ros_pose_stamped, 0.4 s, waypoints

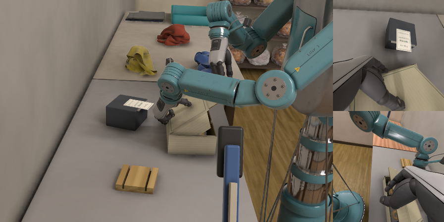R 321 -21 200, -40 -1 -92, 50 83 -23, 6, tips 15 31 124, 15 63 125, 6 43 74. L 479 7 91, -53 -66 -53, -72 3 69, 59, tips 16 3 124, 15 -97 125, 6 -44 74. Base. Camera 529 1217 641, -1 -91 -41, -100 -1 5
right_pose: {position: {x: 0.3206, y: -0.0206, z: 0.1998}, orientation: {x: -0.282, y: -0.938, z: 0.065, w: 0.192}}
right_gripper: {position: 0.0065}
right_thumb: {thumb_x: 0.0151, thumb_y: 0.0314, thumb_z: 0.1243}
right_index: {index_x: 0.0152, index_y: 0.0625, index_z: 0.1255}
right_middle: {middle_x: 0.0065, middle_y: 0.0432, middle_z: 0.0745}
left_pose: {position: {x: 0.4791, y: 0.0067, z: 0.0914}, orientation: {x: 0.696, y: -0.530, z: -0.014, w: 0.484}}
left_gripper: {position: 0.0585}
left_thumb: {thumb_x: 0.0157, thumb_y: 0.0033, thumb_z: 0.1240}
left_index: {index_x: 0.0148, index_y: -0.0966, index_z: 0.1254}
left_middle: {middle_x: 0.0063, middle_y: -0.0438, middle_z: 0.0740}
base: {forward: 0.0000, left: 0.0000, turn_left: 0.000}

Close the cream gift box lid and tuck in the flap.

right_pose: {position: {x: 0.3203, y: -0.0274, z: 0.1705}, orientation: {x: -0.277, y: -0.943, z: 0.059, w: 0.176}}
right_gripper: {position: 0.0066}
right_thumb: {thumb_x: 0.0149, thumb_y: 0.0309, thumb_z: 0.1244}
right_index: {index_x: 0.0149, index_y: 0.0627, index_z: 0.1252}
right_middle: {middle_x: 0.0064, middle_y: 0.0433, middle_z: 0.0746}
left_pose: {position: {x: 0.4811, y: 0.0041, z: 0.0939}, orientation: {x: 0.698, y: -0.510, z: -0.035, w: 0.501}}
left_gripper: {position: 0.0578}
left_thumb: {thumb_x: 0.0146, thumb_y: 0.0023, thumb_z: 0.1250}
left_index: {index_x: 0.0148, index_y: -0.0967, index_z: 0.1253}
left_middle: {middle_x: 0.0063, middle_y: -0.0439, middle_z: 0.0739}
base: {forward: 0.0001, left: 0.0000, turn_left: 0.000}
